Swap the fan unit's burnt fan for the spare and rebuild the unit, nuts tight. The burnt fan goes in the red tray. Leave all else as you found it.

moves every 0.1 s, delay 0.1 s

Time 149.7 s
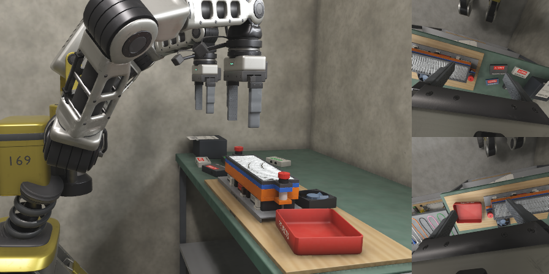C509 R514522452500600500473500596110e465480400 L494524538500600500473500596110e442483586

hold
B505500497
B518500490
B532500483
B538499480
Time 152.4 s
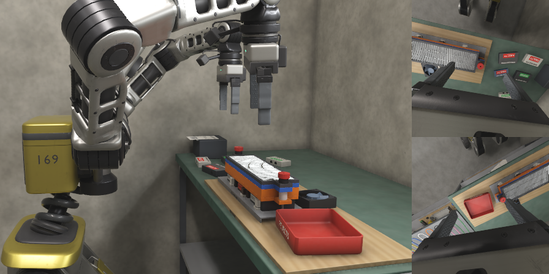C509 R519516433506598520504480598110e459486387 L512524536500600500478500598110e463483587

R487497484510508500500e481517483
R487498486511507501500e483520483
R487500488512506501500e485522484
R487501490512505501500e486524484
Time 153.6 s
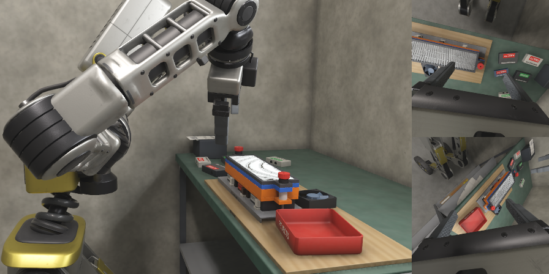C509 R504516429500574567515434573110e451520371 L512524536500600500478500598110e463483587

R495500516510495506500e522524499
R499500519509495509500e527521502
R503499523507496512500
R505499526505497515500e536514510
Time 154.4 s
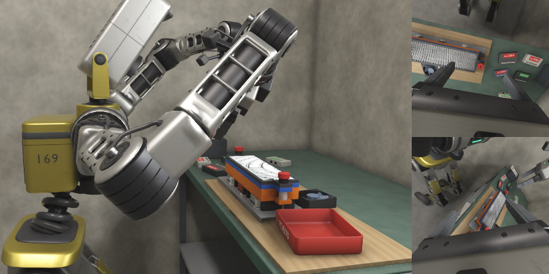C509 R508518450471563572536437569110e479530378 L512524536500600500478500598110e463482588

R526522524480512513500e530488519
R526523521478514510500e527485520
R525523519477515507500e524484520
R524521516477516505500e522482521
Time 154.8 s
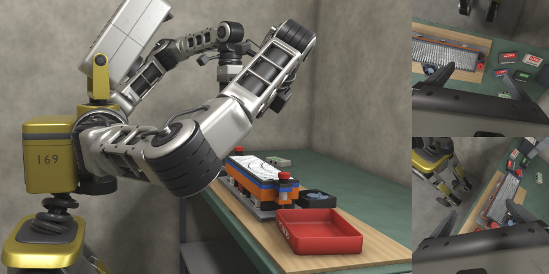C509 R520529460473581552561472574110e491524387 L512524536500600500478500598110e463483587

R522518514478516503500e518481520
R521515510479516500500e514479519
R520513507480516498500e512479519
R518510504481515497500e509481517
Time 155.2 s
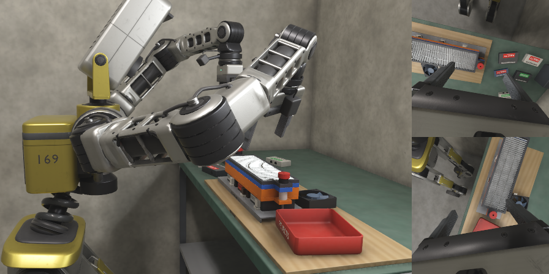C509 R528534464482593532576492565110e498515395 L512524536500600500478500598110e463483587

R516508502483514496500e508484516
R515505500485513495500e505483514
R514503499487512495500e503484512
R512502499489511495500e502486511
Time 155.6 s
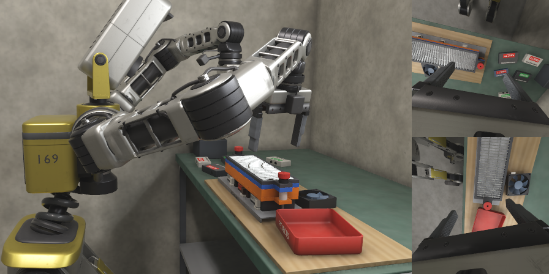C509 R535537464492599513587501549110e501508402 L512524536500600500478500598110e463483587

R510501498491509495500e501489509
R508500498493507496500e501492507
R506500498494505497500e501493506
R504500499496503498500e500495504
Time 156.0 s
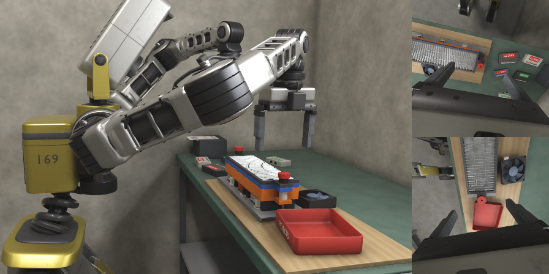C509 R539537464499600500592500538110e501504405 L512524536500600500478500598110e463483587

R502500499498502499500
hold
hold
R500500500501508500460 L500501500500508500460
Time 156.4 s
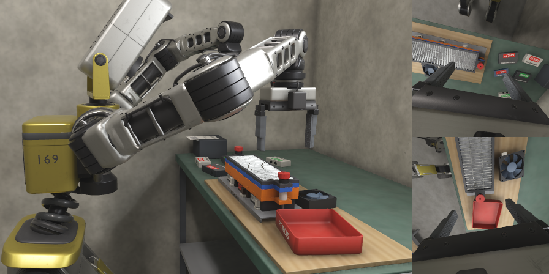C509 R539537463500600500593500537110e501503406 L512524536500600500478500598110e463483587

R500500500501519500460 L501503501500517500460
R500501500500534500471 L503505501500531500460
R500502501500547500500 L504507502500544500486e509511504
R500502501500555500500 L504508502500552500500e509512505
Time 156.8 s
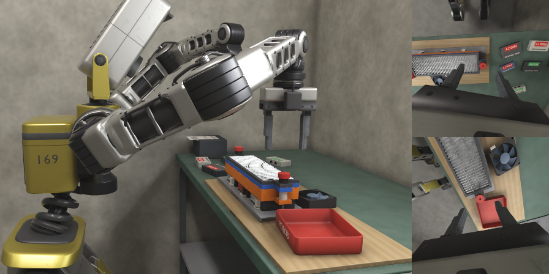C509 R539538464500600500598500480060e500502406 L513527537500600500531500595060e466487589

R500502500500558500500 L504508502500556500500e510515505
R500502500500559500500e495492500 L504508502500557500500e510516505
R500502500500560500500 L505508502500557500500e509515504
R500502500501560500500 L504508502500557500500e509515504
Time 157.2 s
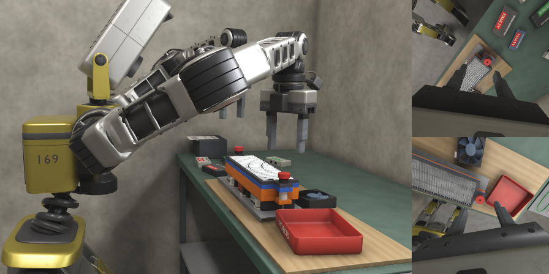C509 R539538464500600500556500417060e499499406 L515530538500600500587500549060e470493591

R499502500501560500500 L504509502500557500500e509515503
R500502500500560501500 L504509502500556500500e508515503
R500502500500559501500 L504508502500556500500e503507502
R500502500500559500500 L504508502500557500500e502504501
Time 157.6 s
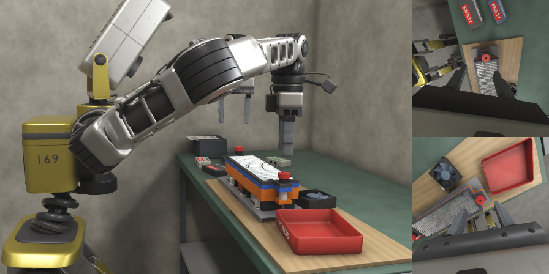C509 R539539464500600501472501404060e497496406 L517533539500600500595500468060e473498592

R500502499500560500500 L504508501500557499500e504509502
R500502500500560500500 L504509501500557499500e503507502
R500503500500559501500 L504509502500557500500e501504501
R500506500500555501500 L504508502500557500500e503507501
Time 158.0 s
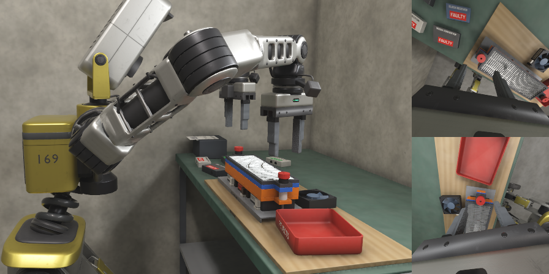C509 R539540463500600501408500461060e494492406 L518537539500600500538500408060e474501593

R500510500500549500500 L505509502500556500500e505512502
R500512500500534500500 L504513502500551500500e506515503
R500512500500519500500 L503517502500543500500e505516504
R500508500500508500500 L502516501500528500500e502511504
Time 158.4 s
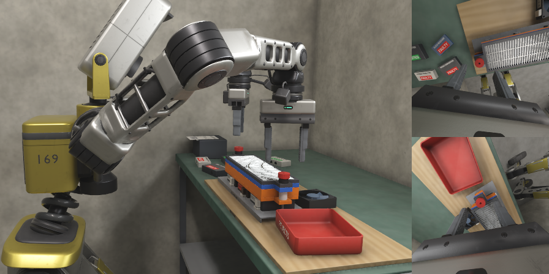C509 R539545463500600500401500513060e494491407 L520543540500600500465500406060e476507594

L501512500500514500500
L500506500500506500500
hold
hold
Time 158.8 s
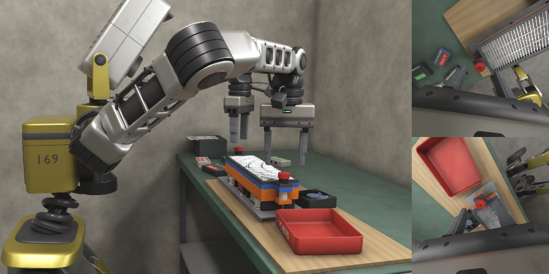C509 R539546463500600500401500515060e494491407 L520546540500600500452500412060e476509595

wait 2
R500503501500500500482 L500503501500500500482
R500507501 L500507501
R500513501 L500513501
R500516501 L500516500
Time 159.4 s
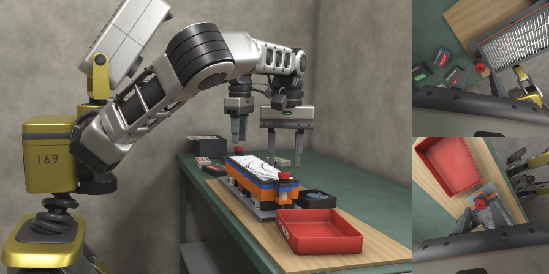C509 R539549464501600500401500515042e494492407 L520549540500600500452500412042e477510595

R500514500 L500515500
R500510500 L500510501
R500505500
L500501500
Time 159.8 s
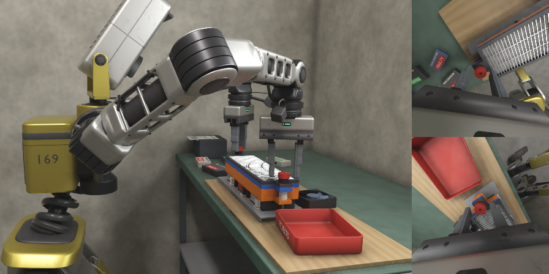C509 R539553464500600500401500515042e495493406 L520553541500600500452500412042e477513596

hold
R500500500500500500460 L500500500500500500460
R500500500500500500460 L500500500500500500460
R500500500500500500460 L500500500500500500470
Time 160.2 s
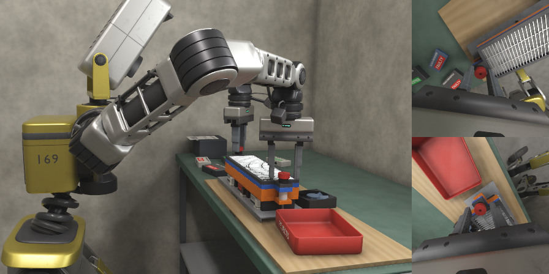C509 R539553464500600500401500515042e495493406 L520553541500600500452500412025e477513596

hold
hold
hold
R500500500500500500470
hold
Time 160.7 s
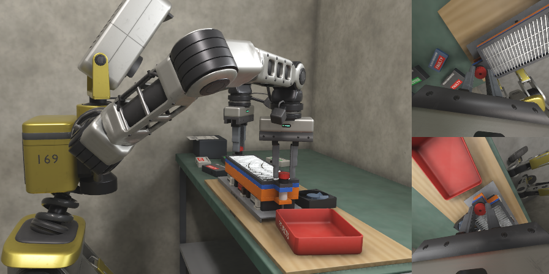C509 R539553464500600500401500515023e495493406 L520553541500600500452500412025e477513596

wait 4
R500500500500475500500 L500500500500475500500
R500500500500451500500e503507497 L500500500500450500500e497492500
R500500500500441500500 L500500500500441500500
R501500500500440500500 L500500500500441500500e497490499
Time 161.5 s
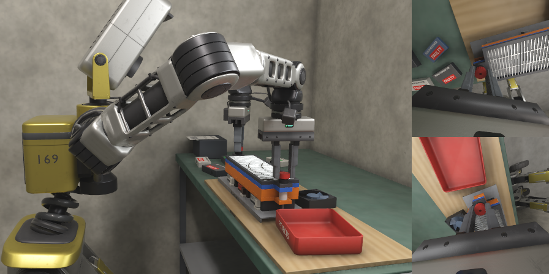C509 R539553464500600501405500469023e496496405 L520553541500600500497500400025e476510596

R501500500500440500500 L500500500500440500500
R501500500500441499500 L500500500500440500500
R501500500500441499500e503507498 L500500500500440500500e497490498
R501500500500440499500 L500500500500440500500
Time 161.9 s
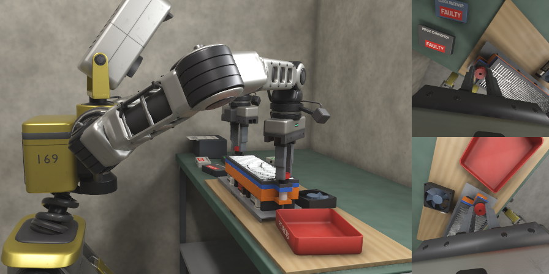C509 R539553464500600500463500407023e498500404 L520553540500600500575500434025e475507596

R501500500500440499500 L500500500500440500500e496489498
R501500501500440499500 L500500500500440500500
R501500501500440499500 L500500500500440500500e496489497
R501500501501440499500 L500500500500441500500
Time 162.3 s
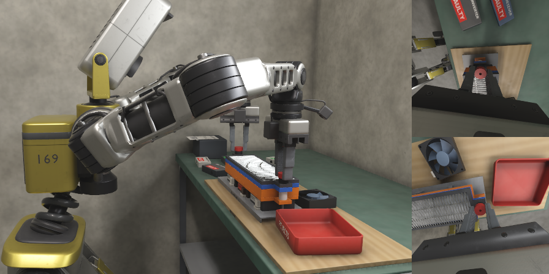C509 R539553464499600500549500413023e500504403 L520553540500600500598500518025e473502595

R501500501501440499500e502505499 L500500500500441500500e496489497
R501500501501440499500 L500500500500440500500
R501500502501440499500 L499500500500440500500e495488496
R501500502501440499500 L499500500500440500500
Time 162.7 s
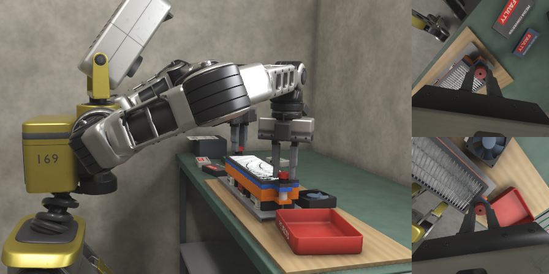C509 R539553463500600500599500483023e501507403 L520553540500600500549500587025e471498594

R501500502501440499500e502505499 L499500500500440500500e495487495
R500500502501441499500 L499500500500441500500
R500500502501441499500 L499500500500441500500e494487494
R500500502501440499500 L499500500500440500500
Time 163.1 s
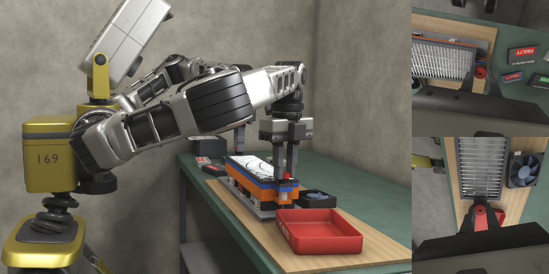C509 R539553464500600500576500565023e502509403 L520553541500600500463500593025e469492591

R500500501501440500500e501505499 L500500500500440500500e494486492
R500500501501440500500 L500500500500441500500
R500500501501440500500 L500500500500441500500e493485491
R499500501501444500500 L500500500500444500500
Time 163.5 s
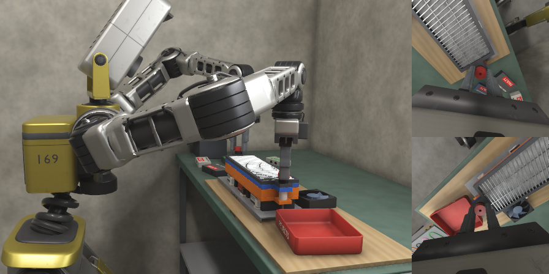C509 R539553464500600500486500599023e503512403 L520553541500600500402500520025e467486587

R499500501501465500500 L500500500500464500500
R500500501501487500500
hold
hold
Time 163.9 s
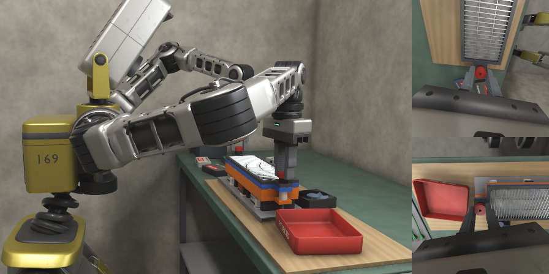C509 R539553464500600500455500590023e503513403 L520553541500600500401500488025e466484586

R500500500500500500515 L500500500500500500513
hold
hold
hold
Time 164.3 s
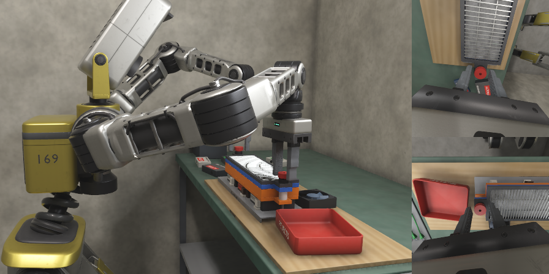C509 R539553464500600500455500589038e503513403 L520553541500600500401500488038e466484586

R499500500501504500500 L500500500500504500500
R500500500501525500500e498496499 L500500500500525500500e501505504
R500500500500547500500 L500500500500547500500
R500499501500557500500 L500500500500557500500e505513510
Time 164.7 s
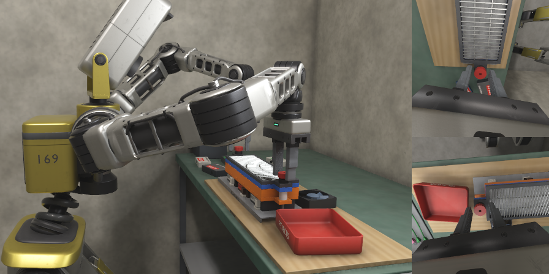C509 R539553464500600500490500599038e502511403 L520553540500600500403500524038e467487588

R500500500500559501500 L500500500500559500500
R500500500500560501500e497493500 L500500500500560500500e505513508
R500501500500560500500 L500501500500560500500
R500499500500560500500 L500500500500559500500e505512507
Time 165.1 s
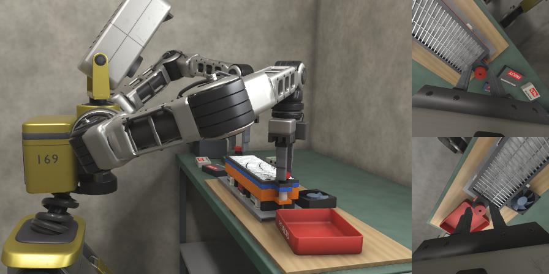C509 R539553464500600500570500571038e502509403 L520553541500600500457500590038e469493591

R500500500501560500500 L500500500500559500500
R500500500500559500500 L500500500500560500500e504511505
R500500500500559500500 L500501500500560500500
R500500500500560500500e497492501 L500500500500560500500
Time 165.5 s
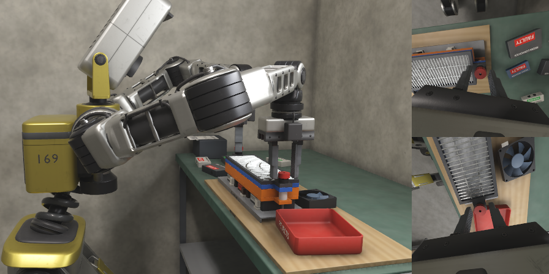C509 R539553464500600500600500502038e501507403 L520553541500600500532500595038e471498594

R500500500500560500500 L500500500500559500500
R500500500501560500500 L500500500500559500500e504509502
R500500500501560500500 L500500500500560500500
R500500499500559501500e496491502 L500500500500560500500
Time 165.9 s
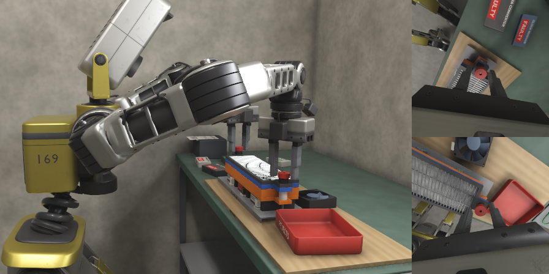C509 R539553464501600501564500423038e499504403 L520553541500600500594500535038e473503595

R500500501500559501500 L500501500500559500500e503509502
R500500501500560500500 L500500501500559500500
R500500500500560500500 L500499500500560500500e503508501
R500500499500559500500 L500501500500560500500
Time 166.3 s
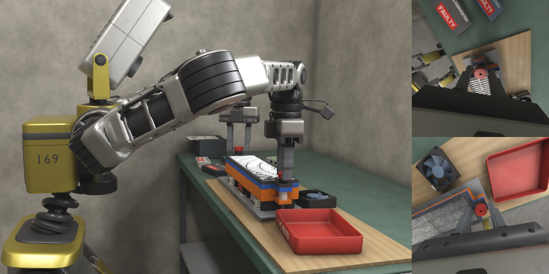C509 R539553464500600501481501402038e498500404 L520553541500600500586500450038e475507596

R500500500500559500500 L500500499500560499500e503508501
R500500500500560501500 L500500500500560500500
R500499500500560501500e495489504 L500500500500559500500e503507500
R500500500500560500500 L500501500500559500500
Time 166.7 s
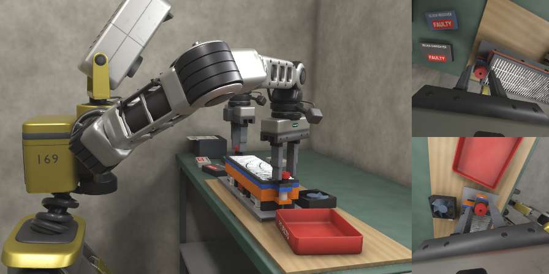C509 R539553464500600500412500453038e496496405 L520553541500600500515500401038e476511596

R500500500500556500500 L500500500500556500500
R500500500500535500500 L500500500500535500500e501503500
L500500500500513500500
hold
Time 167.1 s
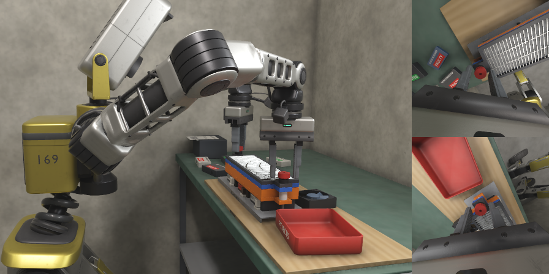C509 R539553464500600500401500515038e495494406 L520553541500600500453500412038e477513596

R500500500500500500500 L500500500
hold
hold
R500500500500500500462 L500500500500500500462
hold
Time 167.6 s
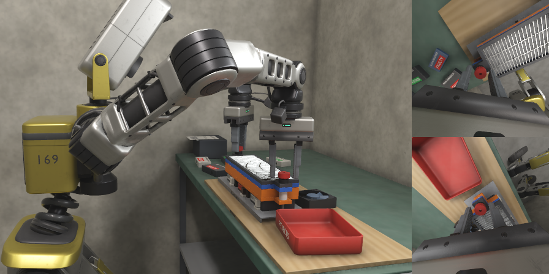C509 R539553464500600500401500515025e495494406 L520553541500600500453500412036e477513596

hold
hold
R500500500500496500500 L500500500500496500500
R500500500500475500500 L500500500500475500500
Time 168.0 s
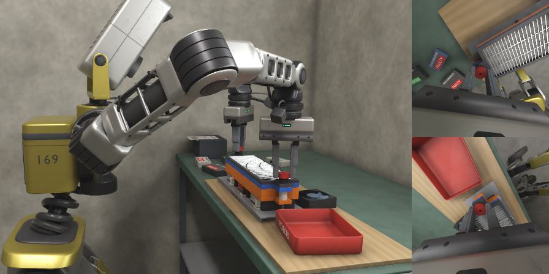C509 R539553464500600500401500513024e495494406 L520553541500600500454500411024e477513596

R500500500500453500500e503506497 L500500500500453500500e498493500
R500500500500443500500 L500500500500443500500
R500500500500441500500 L500500500500441500500
R501500500500440500500 L500500500500440500500e497491499
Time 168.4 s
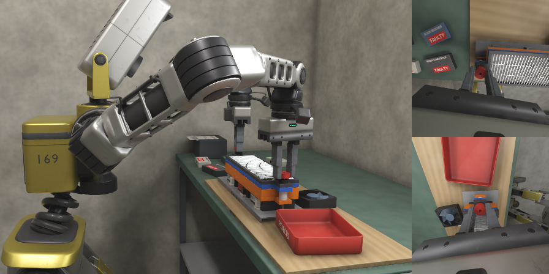C509 R539553464500600500420500440024e497497405 L520553540500600500529500404024e476510596

R501500500500440499500 L500500500500440500500
R501500500500440499500e502507498 L500500500500440500500e496490499
R501500500500440499500 L500500500500440500500
R501500500500440499500 L500500500500440500500e496490499
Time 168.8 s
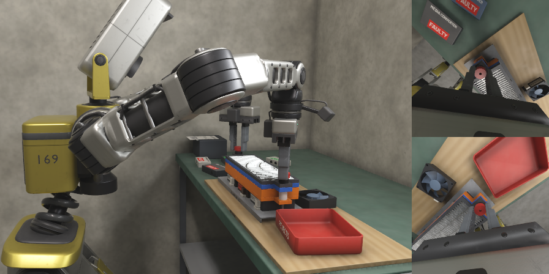C509 R539553464500600500507500400024e498501404 L520553540500600500596500473024e474506596

R501500501500441500500 L500500501500440500500
R501500501500441500500 L500500501500441500500e496489498
R501500501500440499500 L500500501500441500500
R501500501501440499500e502506498 L500500500500440500500e496489497
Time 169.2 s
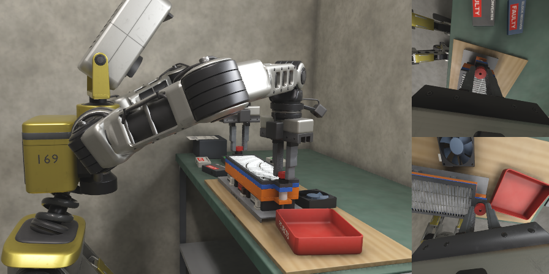C509 R539553464500600500582500443024e500505403 L520553540500600500582500558024e473502595

R501500501501440499500 L499500500500440500500
R501500501500440499500 L499500500500440500500e495488496
R501500501500440499500 L499500500500440500500
R500500502500440499500e502505500 L499500500500441501500e495487494
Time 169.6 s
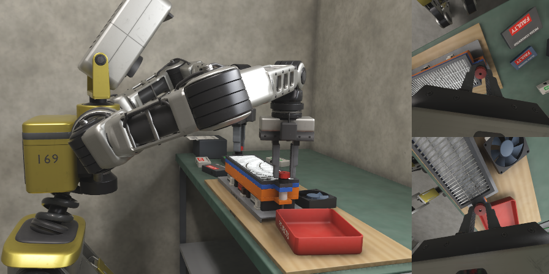C509 R539553464500600500596500527024e501508403 L520553541500600500506500600024e471497593

R500500502500440500500 L499500500500441501500
R500500501501440500500 L499500500500440500500e495487494
R500500501501441500500 L499500500500440500500
R500500501500441500500e502504500 L499500500500440500500e494486492
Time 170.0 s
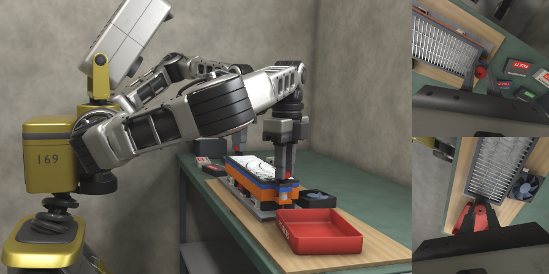C509 R539553464500600500540500592024e502510403 L520553540500600500427500568023e469491591

R500500501500440499500 L500500500500441500500
R500500501500440499500 L500500500500441500500e494485490
R499500501500444500500 L500500500500444500500
R499500501500465500500 L500500501500465500500
